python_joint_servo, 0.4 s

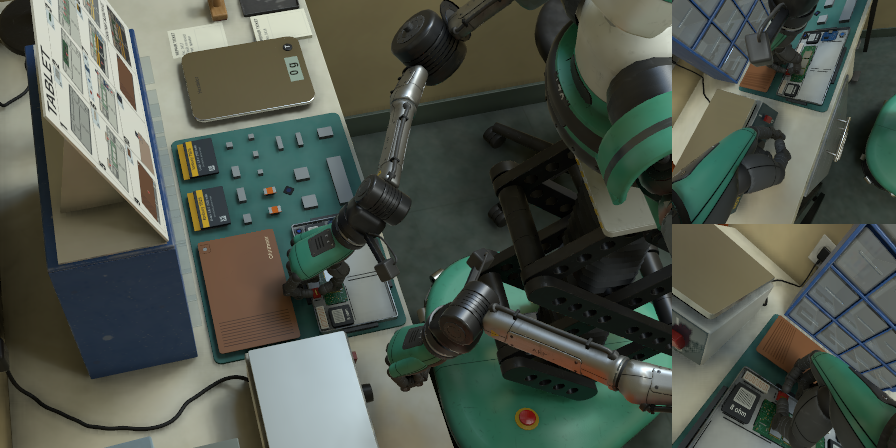R joints 52 8 -71 88 10 -81 67, 493 93 9, 0 0 -100, 100 7 0, 1, tips 18 34 107, 19 57 107, 6 44 65, -10 42 57, -22 42 52. L joints 51 89 -62 130 71 -58 17, 356 287 73, -29 16 -95, -83 45 33, 0, tips 32 -78 94, 29 -110 122, 5 -41 64, -10 -38 59, -22 -37 55. Torso joints 228. Base. Camera 604 914 1370, -10 -57 -82, -99 15 1
right.servo_j([0.901, 0.132, -1.242, 1.544, 0.167, -1.414, 1.165])
right.gripper.move(0.001)
right.move_thumb(0.018, 0.034, 0.107)
right.move_index(0.019, 0.057, 0.107)
right.move_middle(0.006, 0.044, 0.065)
right.move_ring(-0.010, 0.042, 0.057)
right.move_little(-0.022, 0.042, 0.052)
left.servo_j([0.883, 1.550, -1.088, 2.277, 1.235, -1.017, 0.290])
left.gripper.move(0.000)
left.move_thumb(0.032, -0.078, 0.094)
left.move_index(0.029, -0.110, 0.122)
left.move_middle(0.005, -0.041, 0.064)
left.move_ring(-0.010, -0.038, 0.059)
left.move_little(-0.022, -0.037, 0.055)
torso.move(0.228)
base.move(0.000, 0.000, 0.000)

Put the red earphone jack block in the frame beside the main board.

right.servo_j([0.901, 0.132, -1.243, 1.543, 0.167, -1.414, 1.165])
right.gripper.move(0.002)
right.move_thumb(0.018, 0.033, 0.107)
right.move_index(0.019, 0.058, 0.107)
right.move_ring(-0.010, 0.043, 0.057)
left.move_ring(-0.010, -0.037, 0.059)
left.move_little(-0.021, -0.037, 0.055)
